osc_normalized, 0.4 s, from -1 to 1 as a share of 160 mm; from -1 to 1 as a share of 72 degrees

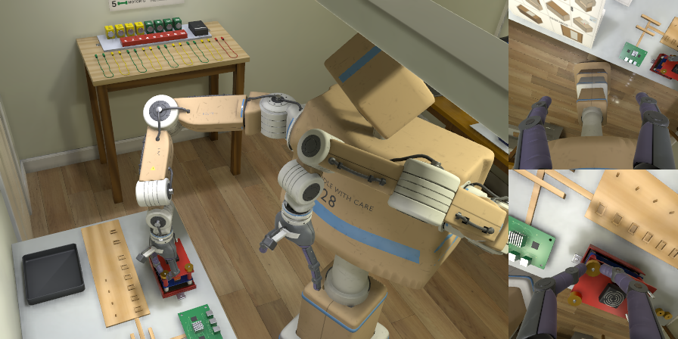R 318 -414 915, 0 -1 -100, 2 -100 1, 19, tips 0 -18 145, 0 17 147. L 284 -21 1233, 0 0 -100, 0 -100 0, 126, tips 0 75 146, 0 -74 147. Base. Camera 925 389 2095, -60 -50 -62, -66 75 5

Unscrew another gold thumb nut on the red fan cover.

[0.001, 0.003, 0.003, 0.006, -0.004, 0.176, 0.94, 0.000, 0.000, 0.000, 0.000, 0.000, 0.000, 0.000, 0.000, 0.000, 0.000, 0.000, 0.000, -1.00, 0.000, 0.000, 0.000, 0.000, 0.000, 0.000, 0.000, 0.000, 0.000]
